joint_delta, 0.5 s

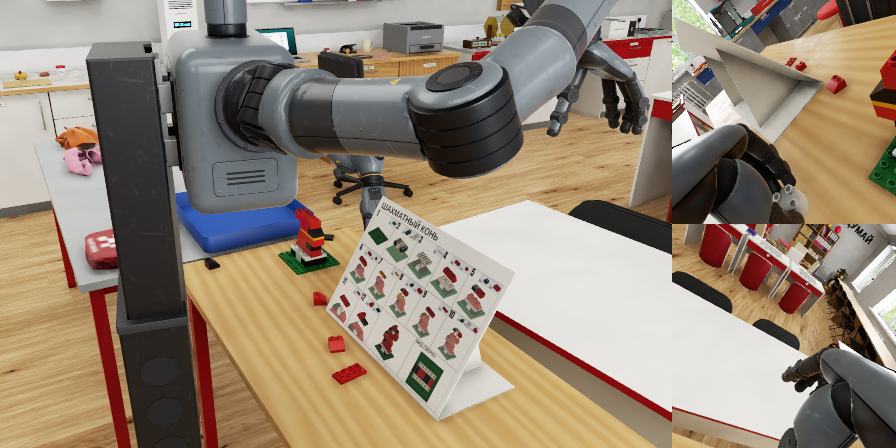R joints 61 85 -34 105 -100 80 -144, 554 -243 533, 1 0 -100, 100 0 1, 96, tips 17 -13 122, 29 106 123, 6 107 125, -18 107 121. L joints 36 69 -80 59 -38 62 50, 446 386 77, 0 0 -100, 12 99 0, 23, tips 16 -25 123, 25 -63 125, 6 -64 124, -13 -40 61. Torso joints 769. Base. Camera -75 -977 760, 27 87 -40, 96 -30 0

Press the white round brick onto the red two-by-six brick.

L379791564802602416529485t503469489i499518494m500515494r500499497 B500500500
